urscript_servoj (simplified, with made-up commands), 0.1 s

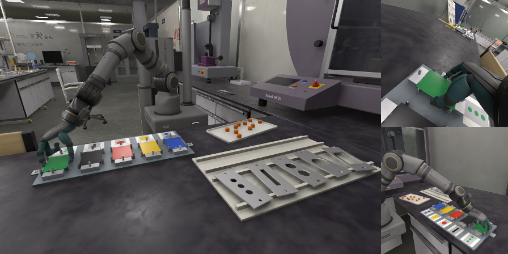R joints 59 39 15 90 115 -22 -78, 444 -438 826, 34 0 -94, 0 -100 1, 35, tips 13 7 105, 13 71 105, 6 38 53. Torso joints 459. Base. Camera 1055 -261 1112, -87 34 -35, 37 93 -1
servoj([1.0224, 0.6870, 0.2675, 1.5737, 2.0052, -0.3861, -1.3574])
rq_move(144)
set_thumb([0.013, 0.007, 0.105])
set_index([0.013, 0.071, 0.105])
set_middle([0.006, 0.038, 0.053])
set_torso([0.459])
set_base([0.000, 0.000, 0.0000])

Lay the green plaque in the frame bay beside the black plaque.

servoj([1.0203, 0.6888, 0.2641, 1.5745, 2.0017, -0.3834, -1.3526])
rq_move(193)
set_thumb([0.014, 0.020, 0.104])
set_index([0.014, 0.057, 0.104])
set_base([0.000, 0.000, -0.0002])
